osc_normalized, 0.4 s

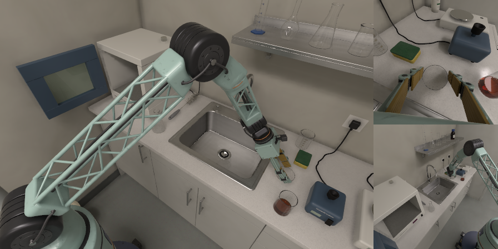R 855 -546 31, 18 -62 -76, -96 -28 0, 87. Camera 104 -490 856, 59 44 -67, 60 -80 1

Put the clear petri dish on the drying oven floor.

[0.000, 0.000, 0.037, 0.000, 0.000, 0.000, 0.09]
